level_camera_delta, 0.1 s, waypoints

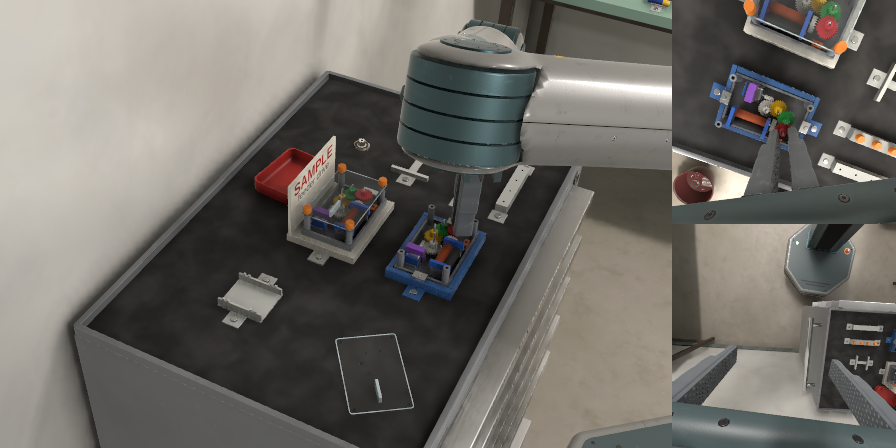R 431 442 1354, 0 100 0, -53 0 -85, 128. L 193 811 939, 0 100 0, -5 0 100, 12. Base. Camera 858, 2 66 75, 100 -3 0

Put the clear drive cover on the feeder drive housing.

R500500500 L495473491500500500504 B500500500
